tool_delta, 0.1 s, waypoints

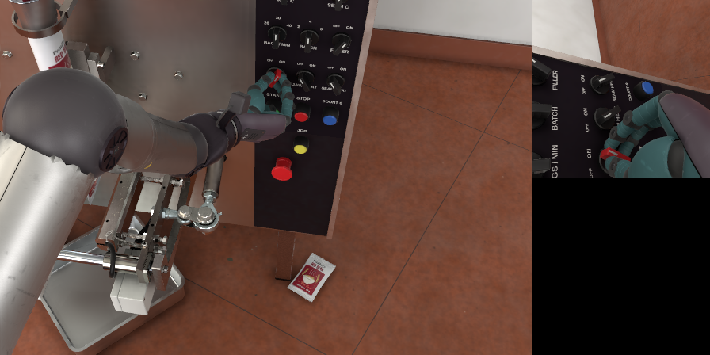R 27 732 751, 15 0 99, 83 54 -13, 3, tips 17 38 123, 26 55 125, 7 57 125, -10 41 58, -21 40 53. Camera 1483, 2 80 60, 100 -2 0

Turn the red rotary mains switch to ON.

R501500500501500503497t504536479i493480490m498482490r499501499l500501498
